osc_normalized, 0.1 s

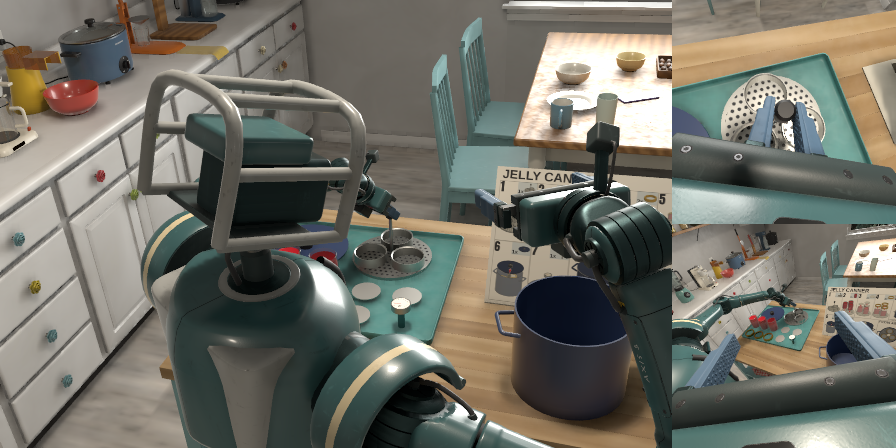R 291 -205 1454, 45 86 -24, 89 -46 1, 110. L 661 470 1004, 67 6 -74, 8 -100 0, 21. Base. Camera -344 -677 1876, 51 69 -51, 78 -63 -8

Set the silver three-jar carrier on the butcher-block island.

[0.000, 0.000, 0.000, 0.000, 0.000, 0.000, -1.00, -0.004, -0.005, 0.075, 0.000, 0.000, 0.000, 0.84, 0.000, 0.000, 0.000]
